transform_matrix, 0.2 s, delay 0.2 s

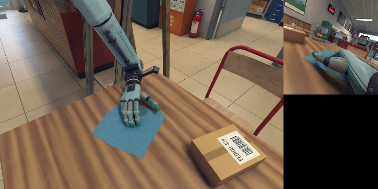R 261 578 728, 17 59 -79, 71 48 51, 41, tips 92 48 93, 21 99 125, 4 109 125, -12 113 119, -28 100 105. Camera 511 894 1213, -47 -58 -67, -78 62 1
matrix: -0.682 0.712 0.169 0.261 0.647 0.480 0.592 0.578 0.340 0.513 -0.788 0.728; gripper: 0.041; thumb: 0.092 0.048 0.093; index: 0.021 0.099 0.125; middle: 0.004 0.109 0.125; ring: -0.012 0.113 0.119; little: -0.028 0.100 0.105

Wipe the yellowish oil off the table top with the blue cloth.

matrix: -0.695 0.706 0.139 0.173 0.632 0.508 0.585 0.552 0.343 0.494 -0.799 0.726; gripper: 0.038; thumb: 0.092 0.047 0.093; index: 0.021 0.096 0.125; middle: 0.004 0.106 0.125; ring: -0.013 0.110 0.121; little: -0.028 0.099 0.105
